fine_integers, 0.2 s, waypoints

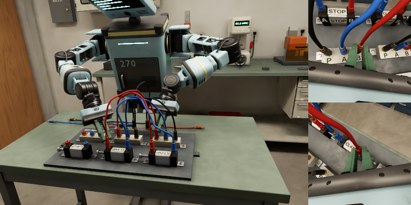R 678 45 99, 50 52 -70, 71 -70 -1, 12. L 560 209 81, 69 -20 -69, -27 -96 1, 12. Base. Camera 1329 388 478, -91 -22 -34, -21 98 -6
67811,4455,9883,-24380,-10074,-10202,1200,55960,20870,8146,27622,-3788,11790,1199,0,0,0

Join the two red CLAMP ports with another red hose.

67753,4392,9486,-24481,-10113,-10030,0,55918,20943,7627,27724,-3778,11592,13,1,-11,-4
